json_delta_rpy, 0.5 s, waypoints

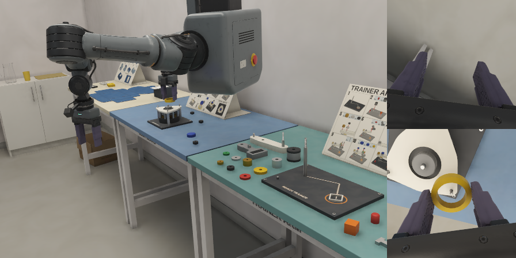R 531 -405 153, -1 0 -100, -100 1 1, 54. L 379 340 172, 0 0 -100, 100 -1 0, 67. Base. Camera -627 1278 601, 50 -82 -30, -86 -50 -7

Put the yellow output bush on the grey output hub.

{"right": {"position": {"x": 40.3, "y": -35.2, "z": -30.3}, "rotation": {"roll": -0.2, "pitch": -0.2, "yaw": 0.0}, "grip": 0.47}, "left": {"position": {"x": 0.1, "y": 0.2, "z": 0.1}}, "base": {"forward": 0.1, "left": -0.2, "turn_left": 0.0}}
